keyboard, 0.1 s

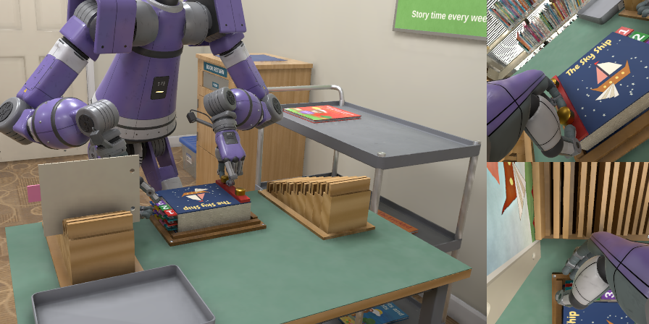R -188 446 1021, 86 50 -11, -49 87 6, 27, tips 15 26 124, 21 68 125, 4 68 125, -12 69 122. L -25 465 1231, 1 100 2, -37 -2 93, 18, tips 17 -24 106, 17 -69 108, 7 -45 63, -10 -43 56. Base. Camera 538, 1 31 95, 100 -4 0

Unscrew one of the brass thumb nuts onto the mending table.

L> e13 middle 0 0 2 ring 0 0 2
